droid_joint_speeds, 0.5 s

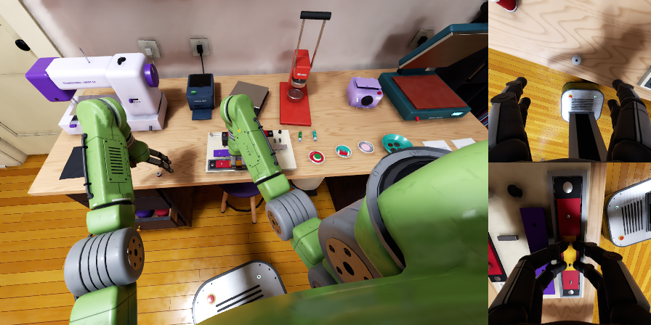R joints -4 -13 72 53 121 147 -36, 502 -167 36, 0 1 -100, -94 33 0, 6, tips 18 -10 146, 18 13 147, -18 13 147, -18 -12 147. L joints -7 -5 87 28 123 144 -140, 535 146 95, 0 0 -100, 0 -100 0, 126, tips 18 74 147, 18 -74 147, -18 -74 147, -18 74 147. Torso joints 601. Camera 98 -26 675, 51 -21 -84, -37 -93 0

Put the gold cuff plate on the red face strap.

[0.00, 0.00, 0.00, 0.00, 0.00, 0.00, 0.00, 0.82, 0.000, -0.024, 0.003, 0.000, 0.027, 0.005, 0.000, 0.027, 0.005, 0.000, -0.028, 0.005, 0.00, 0.00, 0.00, 0.00, 0.00, 0.00, 0.00, 0.00, 0.000, 0.000, 0.000, 0.000, 0.000, 0.000, 0.000, 0.000, 0.000, 0.000, 0.000, 0.000, 0.000]
